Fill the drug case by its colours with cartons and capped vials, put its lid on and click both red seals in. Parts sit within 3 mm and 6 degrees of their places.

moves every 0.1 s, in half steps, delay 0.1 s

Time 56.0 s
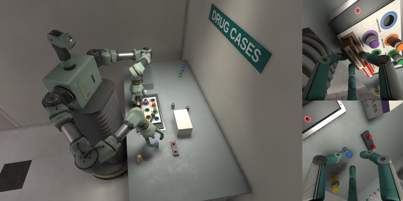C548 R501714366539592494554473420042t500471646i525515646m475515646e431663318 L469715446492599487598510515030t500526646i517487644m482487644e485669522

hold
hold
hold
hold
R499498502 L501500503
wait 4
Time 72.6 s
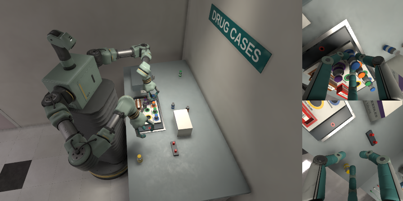C548 R488698372534594496552477418041t500472646i525514647m475514646e430652317 L498720458524597492596478516019t500516646i516491647m483491646e481667532

L492516502494500490500
hold
L496504500
hold
hold
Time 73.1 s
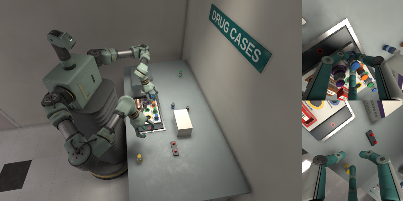C548 R488698372534594496552477418041t500472646i525514647m475514646e430652317 L497723458529595489595473516019t500516646i516491647m483491646e479670535

hold
Lt500497499i495503498m505503498
Lt500499500i499500500m501500500
Lt500501500i501499500m499499500
Lt500503500i502499500m498499500
Lt500504500i503498500m497498500
L497494501t500509500i507496500m493496500
L497478501t500509500i507496500m493496500
L499454502t500507500m496497500
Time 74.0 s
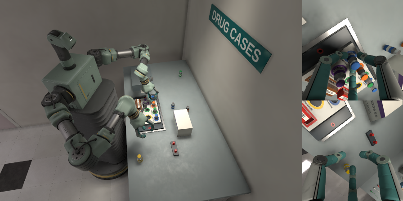C548 R488698372534594496552477418041t500472646i525514647m475514646e430652317 L497723458529595489595473516030t500522647i520488647m479488647e479670535

L499420502
L504390505
L517376522501496498500
L534380545501492498500
L554410574501486498500
